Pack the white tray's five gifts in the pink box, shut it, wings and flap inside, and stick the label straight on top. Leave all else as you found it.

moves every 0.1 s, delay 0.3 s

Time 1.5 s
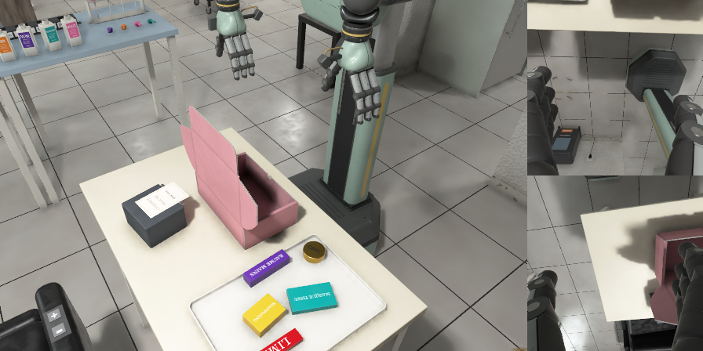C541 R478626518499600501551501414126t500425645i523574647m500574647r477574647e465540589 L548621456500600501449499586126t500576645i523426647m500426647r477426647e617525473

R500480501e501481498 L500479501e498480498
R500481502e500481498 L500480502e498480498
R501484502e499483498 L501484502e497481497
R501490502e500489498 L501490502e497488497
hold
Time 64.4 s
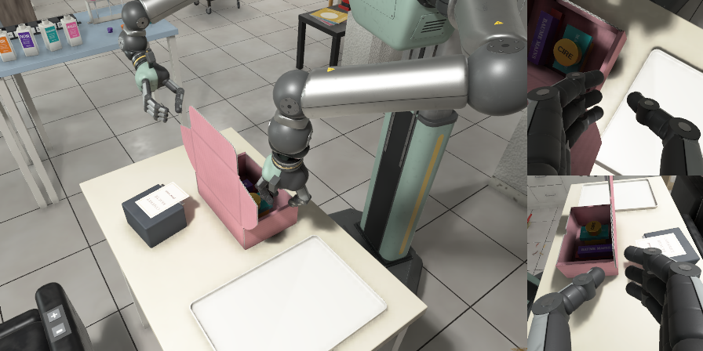C541 R438646485549550428417500444022t500479645i523519646m500519646r477519646e478578556 L512656411499594534585518451026t500522645i523480647m500479647r477480647e579565375

L497491478521474496500t500496499i500503500m500503500r500502499
L488494484521474496500t500493498i500504499m500504499r500503499
R503499501 L482497489521475496500t500502501i500499501m500499501r500498501
R505500499 L476499494521475496500i500498501m500499501r500497501e498513502
R507501496500501500500 L474500496519475497500e503515502
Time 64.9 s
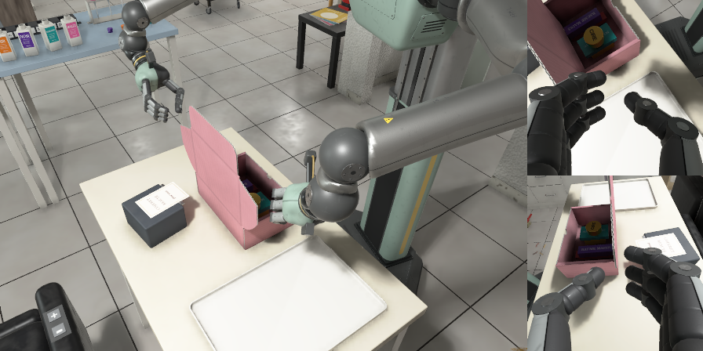C541 R438646485549550428417500444022t500479645i523519646m500519646r477519646e478578556 L515650396484577562598520501021t500519644i523482646m500480646r477483646e595567372

R508500495 L479500499515480498500t500502501i500499500e505515502
R508499496 L486499500511486498500
R506500499 L493499501505493499500
hold
L500499502500499501500
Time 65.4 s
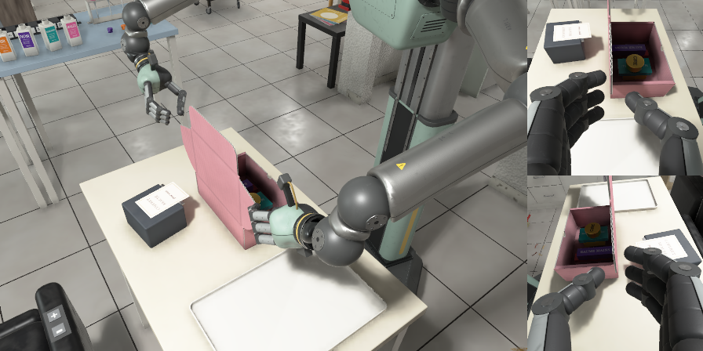C541 R440646482548550428417500445022t500479645i523519646m500519646r477519646e478578557 L501649392457552574587502549022t500520645i523481647m500481647r477481647e597574373

hold
L501499502500500500500
hold
hold
hold
